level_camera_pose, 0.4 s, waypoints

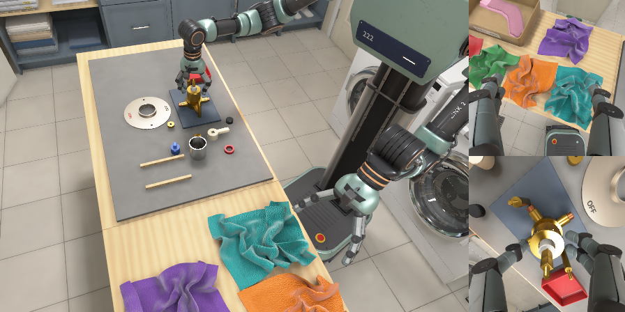R -92 835 981, 1 100 0, -98 0 18, 56, tips 0 -37 145, 12 36 147, -12 36 146. L 241 654 326, -45 82 -36, -62 0 79, 126, tips 0 75 145, 12 -74 147, -12 -74 147. Base. Camera 933, 6 78 62, 100 -7 0
R477709495501600500402500518056t500500500i500500500m500500500 L560664332455582464438500579126t500500500i500500500m500500500 B500500500

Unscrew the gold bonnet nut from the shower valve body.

R477709495500600500453500588057 L560663332455582464438500579126
